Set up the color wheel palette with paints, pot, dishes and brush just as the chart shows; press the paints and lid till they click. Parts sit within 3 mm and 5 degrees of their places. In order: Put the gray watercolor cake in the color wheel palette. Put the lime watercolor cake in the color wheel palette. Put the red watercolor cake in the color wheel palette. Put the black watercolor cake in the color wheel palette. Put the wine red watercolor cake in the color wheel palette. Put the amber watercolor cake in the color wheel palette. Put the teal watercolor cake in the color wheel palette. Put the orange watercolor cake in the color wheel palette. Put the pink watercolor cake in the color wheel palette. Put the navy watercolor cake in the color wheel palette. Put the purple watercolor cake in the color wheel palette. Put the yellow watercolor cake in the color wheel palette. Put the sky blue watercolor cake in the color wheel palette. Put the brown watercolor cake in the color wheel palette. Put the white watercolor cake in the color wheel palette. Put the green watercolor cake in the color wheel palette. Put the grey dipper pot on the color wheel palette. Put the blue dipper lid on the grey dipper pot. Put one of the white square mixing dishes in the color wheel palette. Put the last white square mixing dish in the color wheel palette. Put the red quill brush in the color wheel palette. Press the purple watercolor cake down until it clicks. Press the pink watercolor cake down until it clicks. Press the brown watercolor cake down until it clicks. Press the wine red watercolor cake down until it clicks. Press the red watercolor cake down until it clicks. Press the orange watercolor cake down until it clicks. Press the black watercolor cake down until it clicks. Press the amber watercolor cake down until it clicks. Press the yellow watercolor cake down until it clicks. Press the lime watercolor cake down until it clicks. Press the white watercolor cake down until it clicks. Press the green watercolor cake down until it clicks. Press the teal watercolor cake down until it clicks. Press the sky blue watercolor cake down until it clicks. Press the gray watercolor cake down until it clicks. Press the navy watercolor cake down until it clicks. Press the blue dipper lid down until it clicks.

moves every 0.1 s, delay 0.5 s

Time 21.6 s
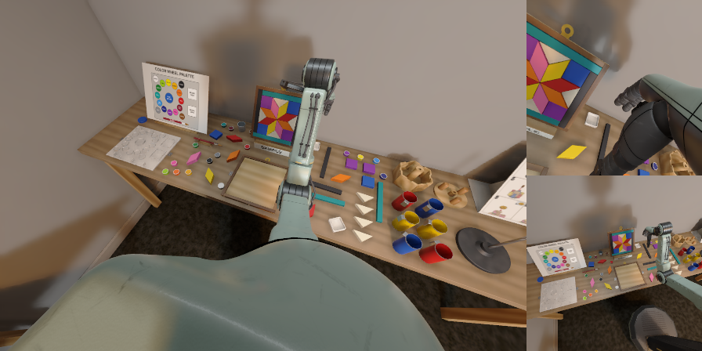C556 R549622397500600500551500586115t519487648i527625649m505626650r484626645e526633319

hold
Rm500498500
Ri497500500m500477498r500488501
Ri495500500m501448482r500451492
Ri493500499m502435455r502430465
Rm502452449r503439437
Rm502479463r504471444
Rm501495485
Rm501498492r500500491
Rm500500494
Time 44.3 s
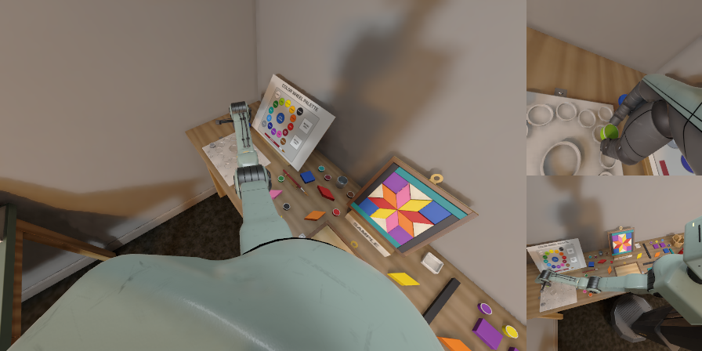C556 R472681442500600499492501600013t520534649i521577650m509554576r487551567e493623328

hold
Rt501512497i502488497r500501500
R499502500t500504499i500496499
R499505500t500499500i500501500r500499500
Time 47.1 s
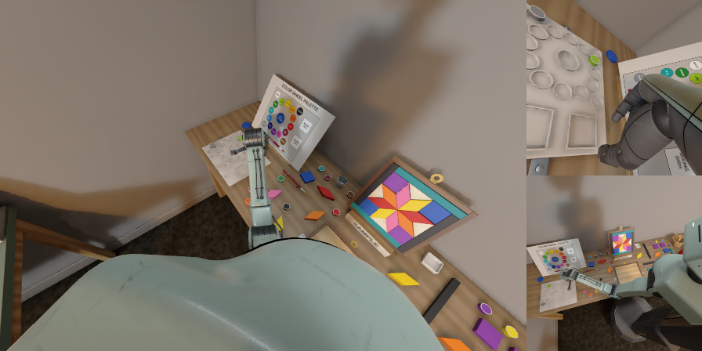C556 R502676398523597503492499600027t519524649i520588650m508553589r487548579e503658290

R550501457499500495500
R551501458499501495500
R551501460499501496500
R551501462500500497500
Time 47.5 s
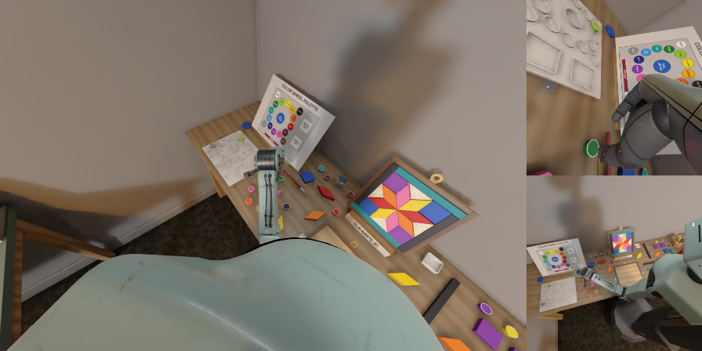C556 R521676376535594504492499600027t519524649i520588650m508553589r487548579e508666271

R549502464500500497500
R548504466499501497500
R546506469499501497500
R539512474499500497500
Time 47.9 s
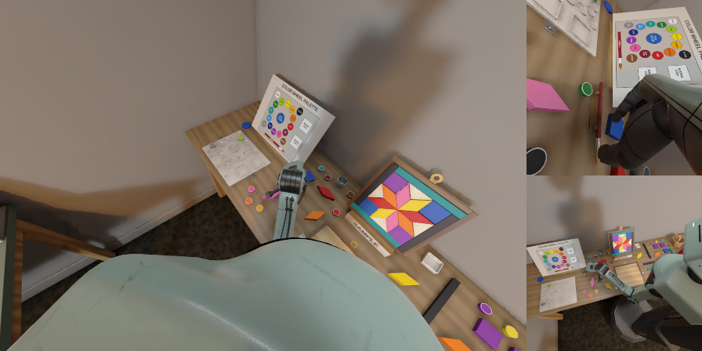C556 R542676357541591504491499600027t519524649i520588650m508553589r487548579e510669255

R529517481
R516517489
R506514496
R501508499
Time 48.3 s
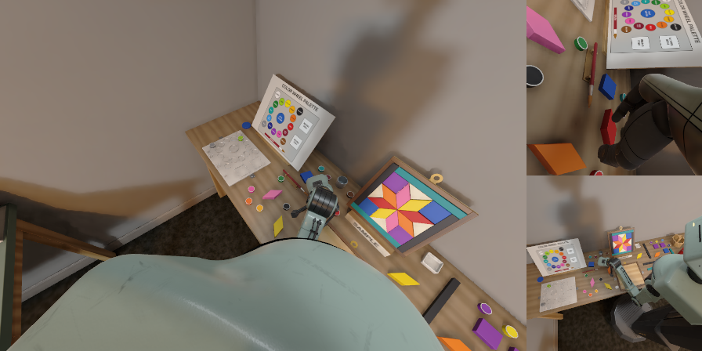C556 R567677339544590504491499600027t519524649i520588650m508553589r487548579e509669245

hold
R500500501500500499500
hold
hold
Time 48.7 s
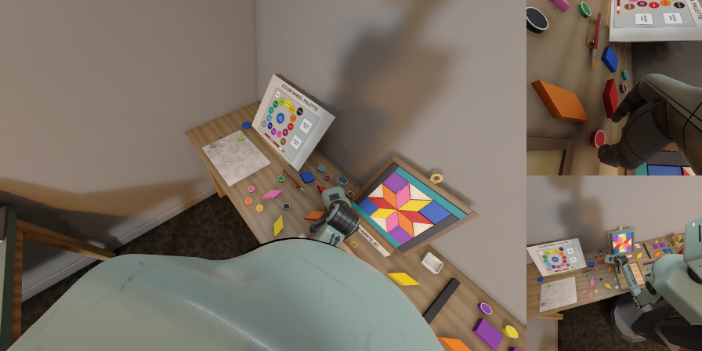C556 R577684332546589504491500600027t519524649i520588650m508553589r487548579e507669242

R504509500t500503500i500497500
R508516500t500506500i500494500
R507514501
R505509501t500505500i501494500
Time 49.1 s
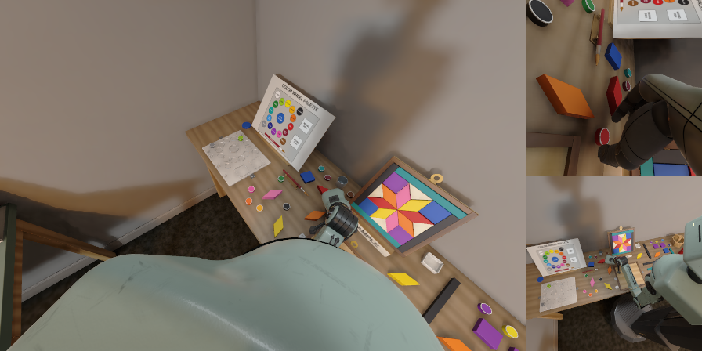C556 R577685332547588504491500600027t519524649i520588650m508553589r487548579e507669242

Rt500505500i501494500
Rt500505500i501494500
Rt500505500i501493500
Rt500505500i501492500
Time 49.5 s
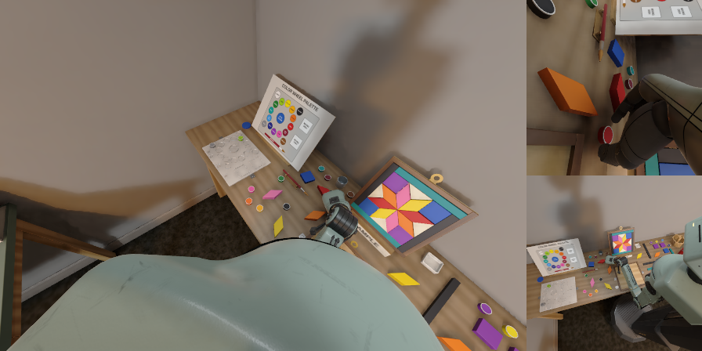C556 R579690332547588504491500600022t519528649i520584650m508553589r487548579e506669242

Rt500505499i501492498m500500499
Rt501511497i502487496m500499496r500500497
R501501499t502516495i503483494r500500496
R500494499m500500496
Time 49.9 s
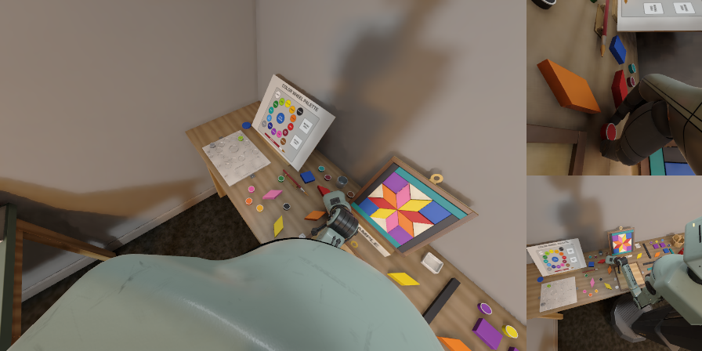C556 R580690333547588504491500600015t519533649i520580651m508553590r487548579e506669242

R498485500t502517495i503483495m500500496r500500497
R492476506500501500500t501512497i501488497m500500496r500500497
R484472512t501508498i501492498m500500496r500500497
R471476521500501500500t501509498m500500496r500501497
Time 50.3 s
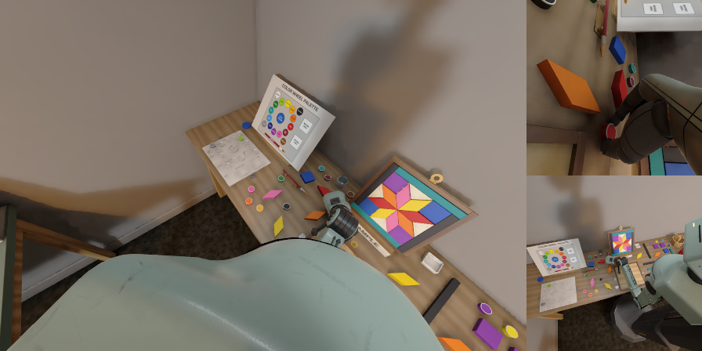C556 R580690333547588505491500600012t519534649i520578651m508553587r487549578e506669242

R461483528500502500500t501511498i501490498m500500496r500501497
R457491530500502501500t502510498i501491498m500500496r500501497
R457497530500502501500t502512497i501489497m500501497r500501497
R457499532500502500500t502513497i502487497
